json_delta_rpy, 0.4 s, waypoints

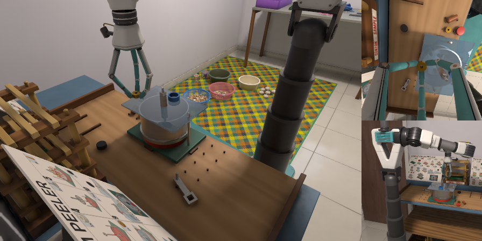R 503 -324 221, 1 0 -100, -95 32 -1, 22, tips 0 -18 198, 14 9 199, -15 8 199. Base. Camera 866 172 567, -60 -53 -60, -65 76 -2

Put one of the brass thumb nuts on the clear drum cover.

{"arm": {"position": {"x": -75.6, "y": 107.6, "z": -24.5}, "rotation": {"roll": 0.6, "pitch": 0.5, "yaw": 53.4}, "grip": 0.04, "thumb": {"thumb_x": 0.0, "thumb_y": 13.6, "thumb_z": -4.7}, "index": {"index_x": -19.5, "index_y": -11.2, "index_z": -8.5}, "middle": {"middle_x": 21.0, "middle_y": -11.0, "middle_z": -9.0}}, "base": {"forward": 0.0, "left": 0.1, "turn_left": 0.0}}
